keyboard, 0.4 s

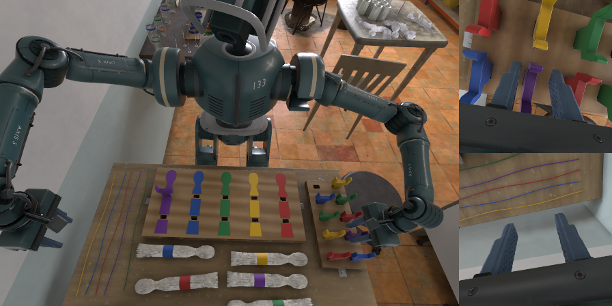R -382 549 146, 0 100 1, -2 1 -100, 46. L 401 714 192, -34 94 2, 2 -1 100, 34. Base. Camera 771, 2 83 56, 100 -2 0

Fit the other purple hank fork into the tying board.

L> d10 f25 s1 l1
